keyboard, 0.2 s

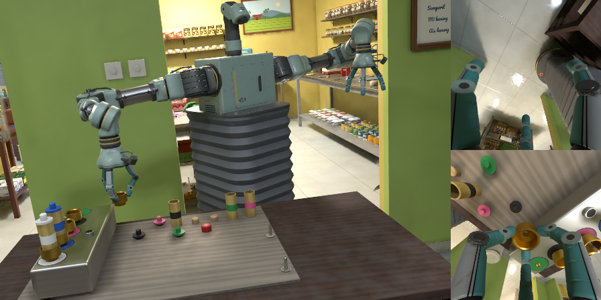R -362 399 1215, 0 100 -1, -91 0 -41, 40, tips 0 -27 146, 24 14 146, -24 14 146. L 553 223 1756, 0 100 0, -36 0 -93, 142, tips 0 82 147, 71 -41 147, -71 -41 147. Base. Camera 561, -2 23 97, 100 10 0

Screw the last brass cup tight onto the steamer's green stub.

R> a44 r7 w17 q5 x15
